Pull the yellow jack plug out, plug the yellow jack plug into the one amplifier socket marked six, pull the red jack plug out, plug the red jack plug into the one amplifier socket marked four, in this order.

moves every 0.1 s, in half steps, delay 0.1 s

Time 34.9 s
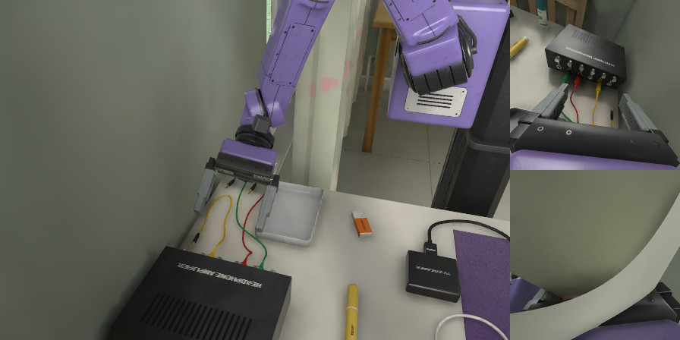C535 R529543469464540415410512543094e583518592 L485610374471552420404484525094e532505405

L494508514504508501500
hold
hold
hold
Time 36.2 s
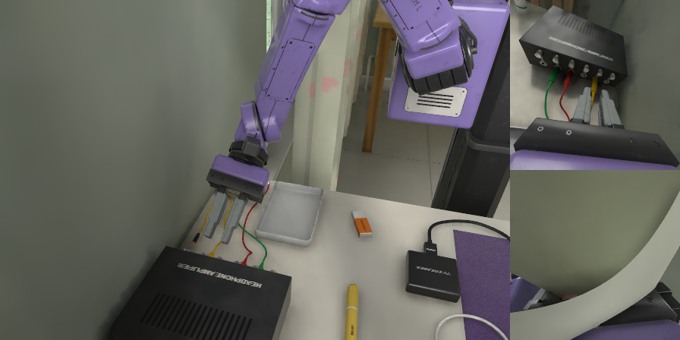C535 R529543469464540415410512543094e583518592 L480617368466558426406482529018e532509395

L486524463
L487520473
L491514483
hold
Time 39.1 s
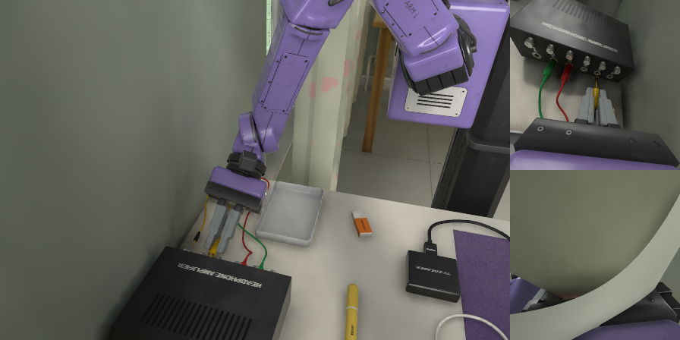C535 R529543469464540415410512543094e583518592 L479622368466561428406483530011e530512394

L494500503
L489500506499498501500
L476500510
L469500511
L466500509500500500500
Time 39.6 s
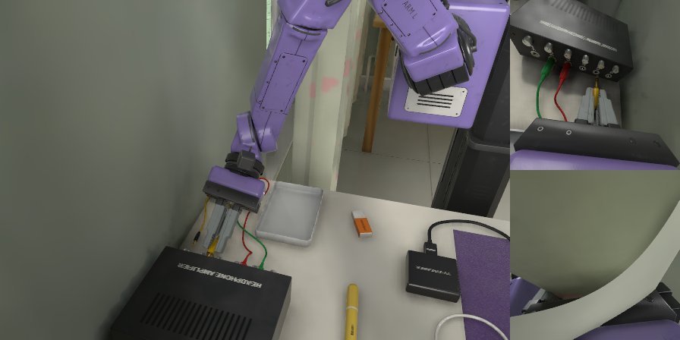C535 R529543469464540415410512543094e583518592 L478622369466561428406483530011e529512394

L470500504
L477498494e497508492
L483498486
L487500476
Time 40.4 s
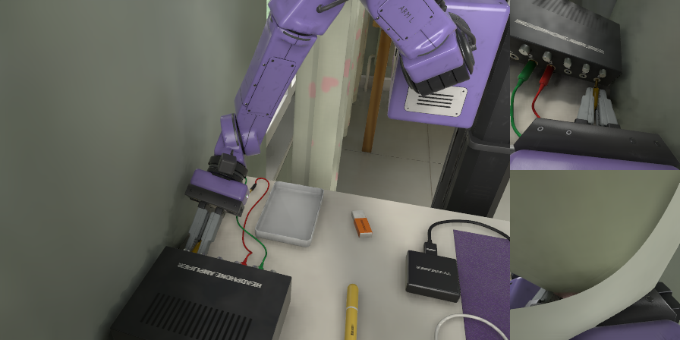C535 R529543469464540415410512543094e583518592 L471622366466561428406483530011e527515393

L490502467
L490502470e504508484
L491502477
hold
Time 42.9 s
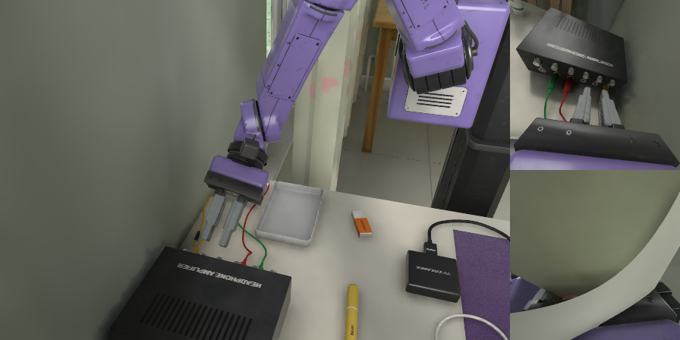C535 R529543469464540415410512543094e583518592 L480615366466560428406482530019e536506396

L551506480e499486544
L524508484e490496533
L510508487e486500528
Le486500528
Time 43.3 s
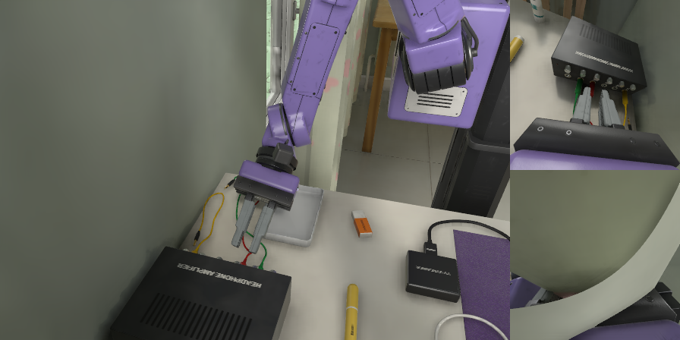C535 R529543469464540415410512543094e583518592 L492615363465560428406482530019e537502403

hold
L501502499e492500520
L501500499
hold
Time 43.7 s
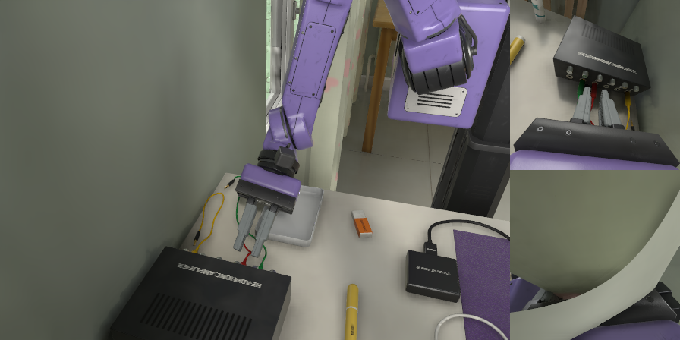C535 R529543469464540415410512543094e583518592 L493616361466560428406482530019e536502407

hold
hold
L499506496
L494514492500498500500
L490524482
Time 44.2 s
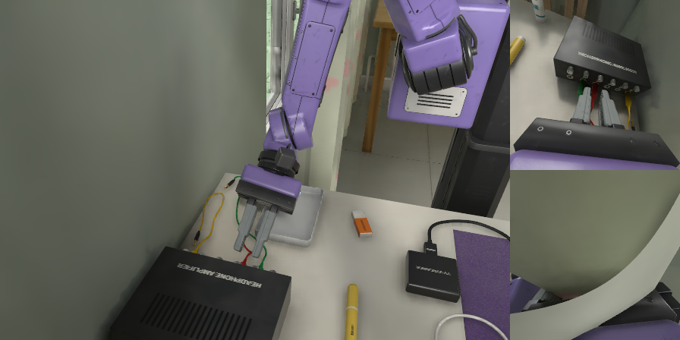C535 R529543469464540415410511543094e583518592 L493616361466560428406482530019e535502408

L486530475
L486528472
L487522476
L491514483
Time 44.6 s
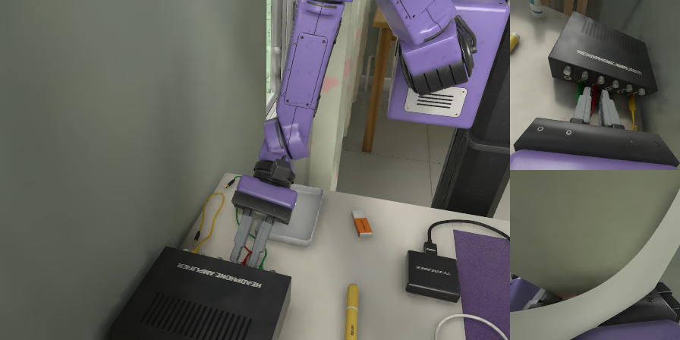C535 R529543469464540415410512543094e583518592 L491620358467560428406483529019e531506405

hold
hold
hold
hold
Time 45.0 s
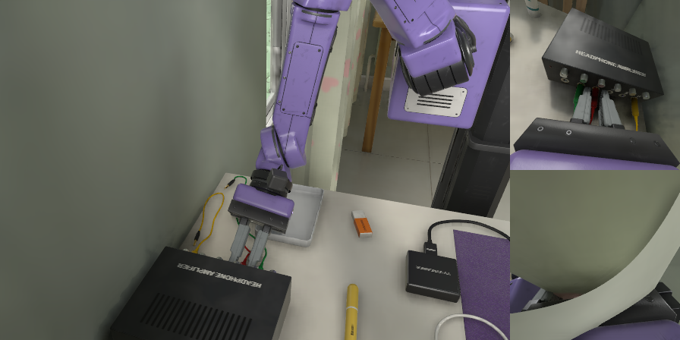C535 R529543469464540415410512543094e583518592 L490622356467560428406483529019e530508403

L500500500500500500481
hold
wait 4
L503500506501500499500
L504500513504502499500
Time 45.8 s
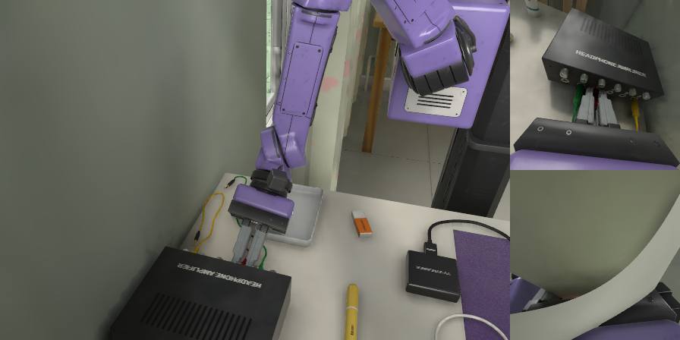C535 R529543469464540415410512543094e583518592 L490622356467560428406483529011e530508403

L507500521
L510500530
L513500538501500499500
L516500541500500500500
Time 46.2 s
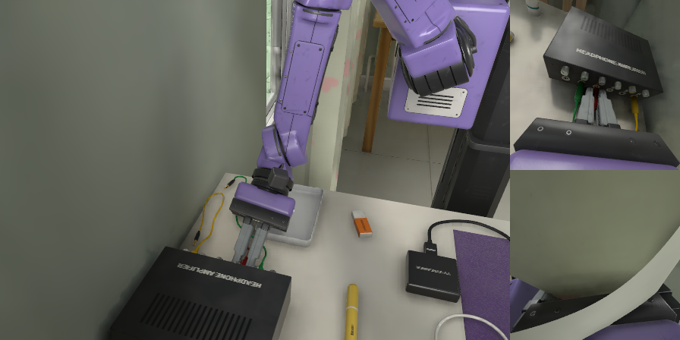C535 R529543468464540415410511543094e583518592 L491622357466561428406482529011e530507404

L514500540
L511500531500500500500
L506500520
Le499500501
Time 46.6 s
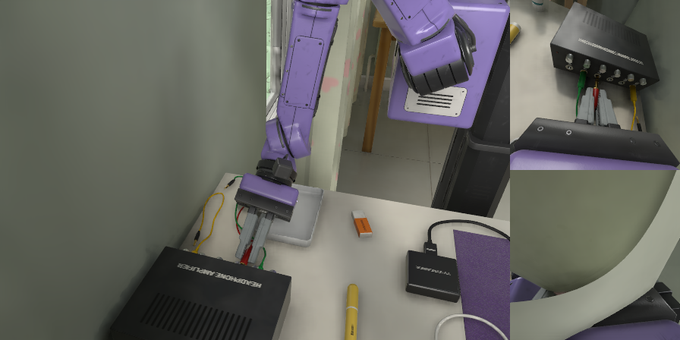C535 R529543469464540415411512543094e583518592 L492621363466561428406482529011e530507407

L501500507
L501500504
hold
hold
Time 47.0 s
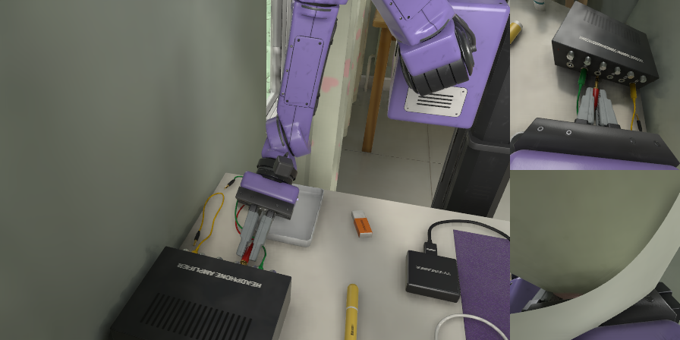C535 R529543469464540415410512543094e583518592 L493622364467561428406483529011e530506407

hold
L494500503
L486500506
L476500510
L467500513
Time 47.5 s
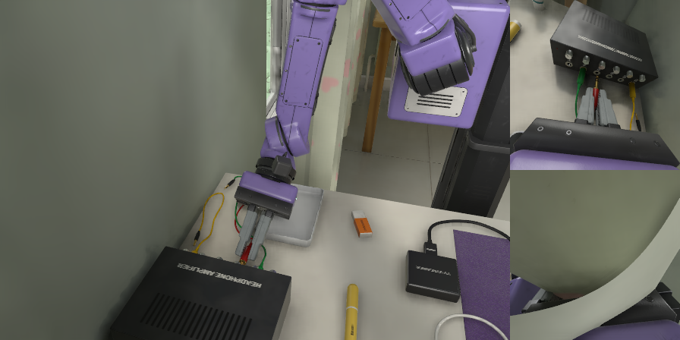C535 R529543469464540415410512543094e583518592 L492622365467561428406483529011e529507408

L466500509
L470500504
L477498494
L484498487
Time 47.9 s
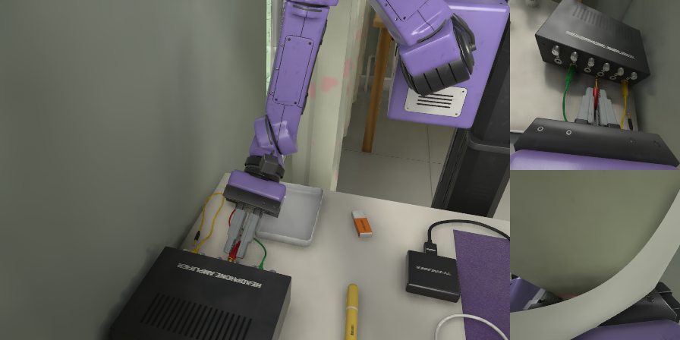C535 R529543469464540415410512543094e583518592 L487622366467561428406483529011e528508409

L487500476
L487500467
L489502463
L489502463e501506473
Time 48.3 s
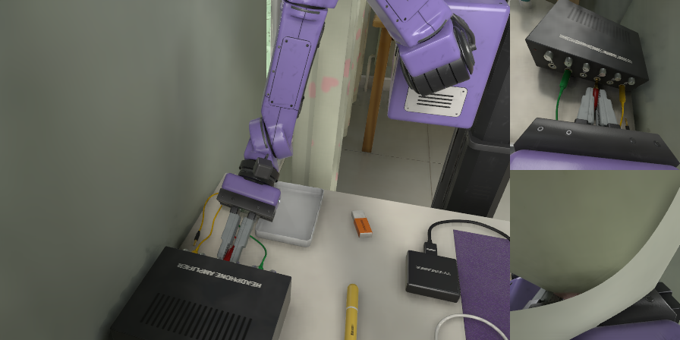C535 R529543469464540415410512543094e583518592 L485622362467561428406483529011e527508408

L489502463
L489502466
L489502469
hold
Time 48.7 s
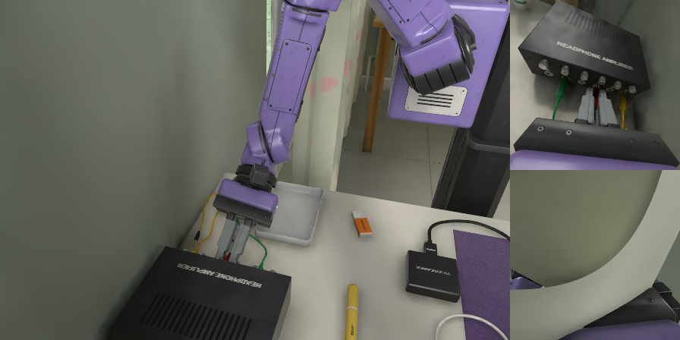C535 R529543469464539415410512543094e583518592 L484622359467561428406483529011e528509405

L493502482499500501500
L494502486
L497502494
L500500503
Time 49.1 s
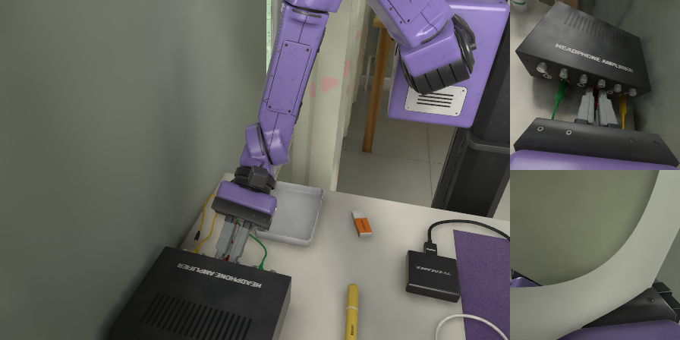C535 R529543470464539415410512543094e583518592 L483622358467561428406483529011e528509404

L501500504
hold
hold
L503500503
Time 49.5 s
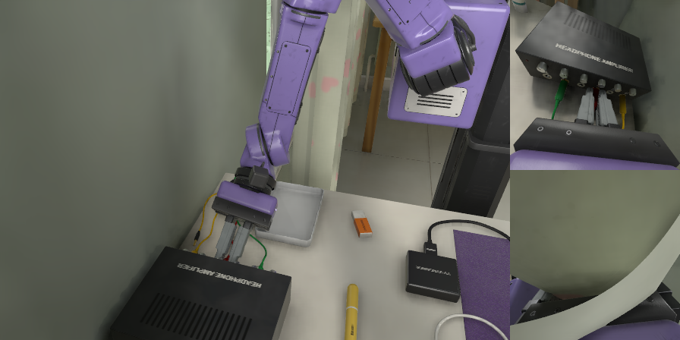C535 R529543469465540415410512543094e583518592 L483622358466560428406482529011e528509405

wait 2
L501500501500500500515
L501500501500500500508
hold
L500498500
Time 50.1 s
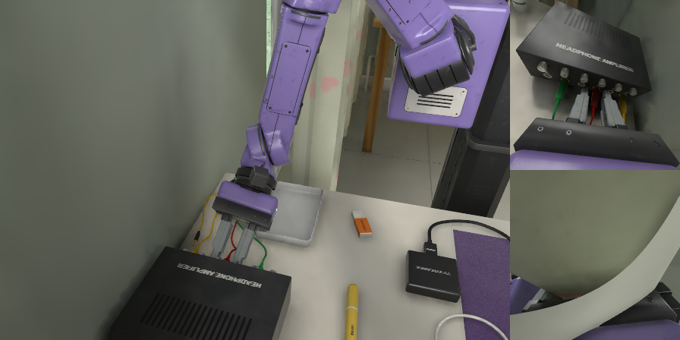C535 R529543469464540415410512543094e583518592 L484622358466560428406482529018e528509405

L503490506
L507480513
L514460525
L520442537500500500524
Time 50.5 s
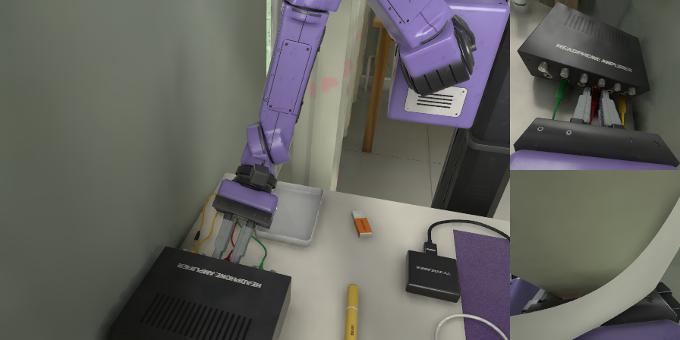C535 R529543469464540415410512543094e583518592 L484621359466560428406482529019e528508406

L521424541
L521416541500500500520e574442576
L516424533e565452582
L510442524e551468576
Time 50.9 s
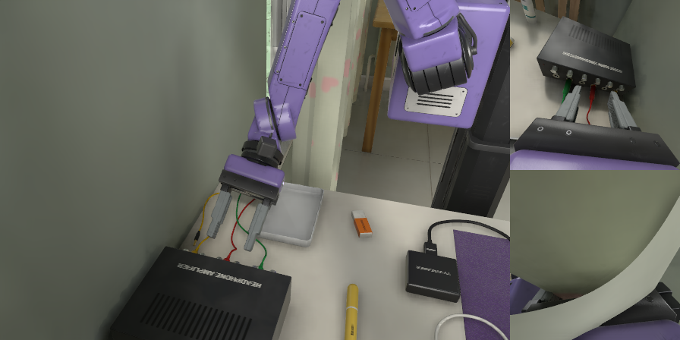C535 R529543469464540415410512543094e583518592 L486611364466560428406482530051e537500413

L504464513e531482551
L501482507
hold
hold
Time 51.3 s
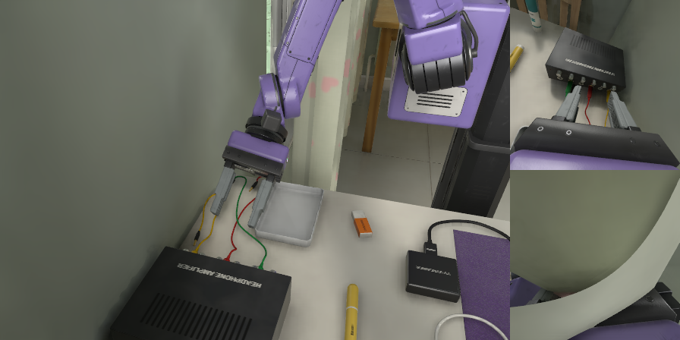C535 R529543469464540415410512543094e583518592 L488604367466560428406482530051e543496422

hold
hold
hold
hold
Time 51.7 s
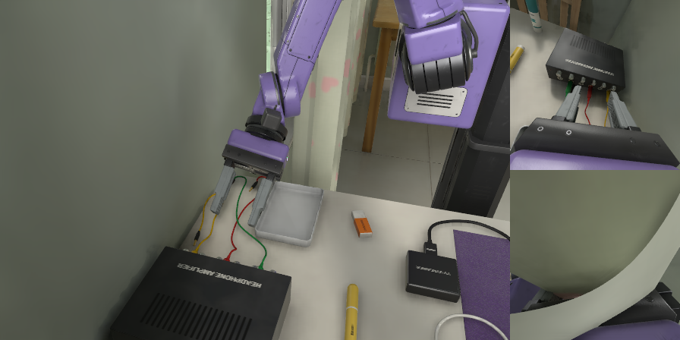C535 R529543469464540415410512543094e583518592 L488603367466560428406482529051e543496423

hold
hold
hold
hold
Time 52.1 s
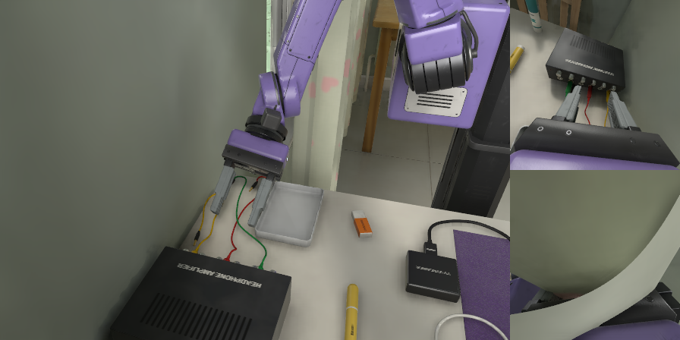C535 R529543469464540415410512543094e583518592 L488603367466560428406482529051e543496423

done
